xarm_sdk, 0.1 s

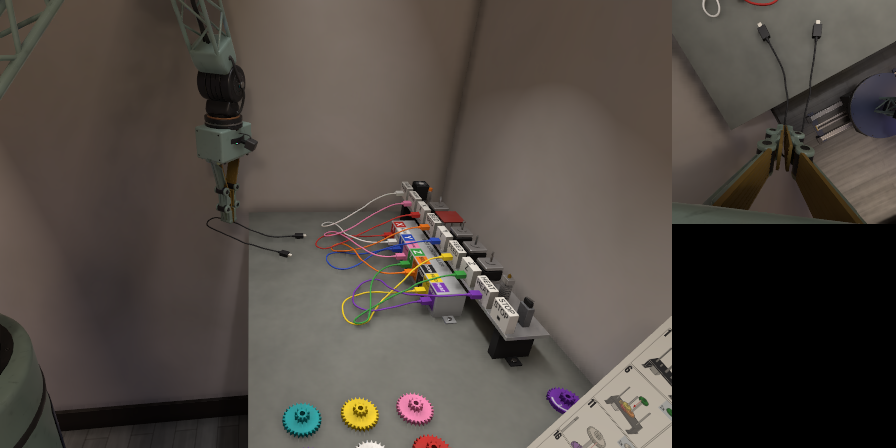R 715 215 44, 0 -1 -100, -99 -14 0, 2. Base. Camera -18 -588 573, 75 48 -45, 56 -82 8
arm.set_servo_cartesian([714.6, 215.0, 44.2, 180.0, -0.7, -81.9])
arm.set_gripper_position(10)
base.move(0.0, 0.0, 0.0)

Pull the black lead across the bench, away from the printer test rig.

arm.set_servo_cartesian([751.4, 200.5, 35.4, 179.9, 0.1, -83.4])
arm.set_gripper_position(0)
base.move(-0.1, 0.1, 0.0)
